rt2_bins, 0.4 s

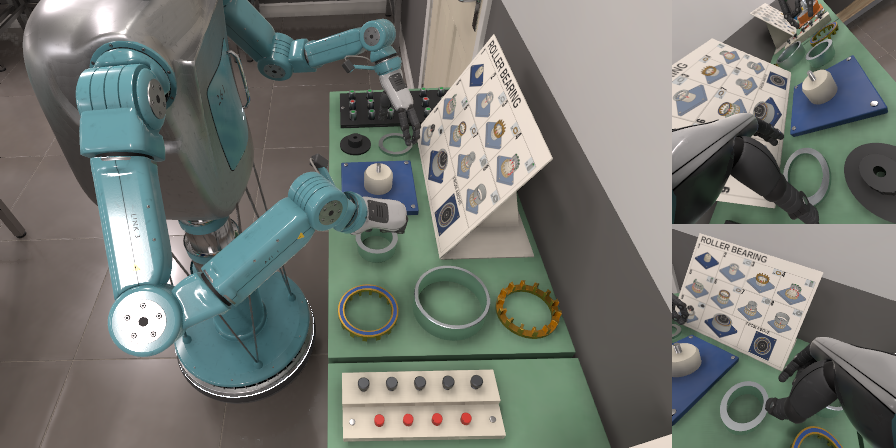R 421 -231 973, 0 42 -91, 100 0 0, 17, tips 15 24 124, 15 69 126, 6 44 75. L 485 151 906, 0 0 -100, -54 84 0, 96, tips 15 12 123, 21 -106 124, 4 -106 125. Base. Camera 362 -814 1637, -3 67 -75, 100 0 -4

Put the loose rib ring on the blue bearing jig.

0 128 128 128 128 128 128 209 128 128 128 128 128 128 128 128 128 129 128 102 127 127 127 0 128 128 128 128 128 128 128 128 128 128 128 128
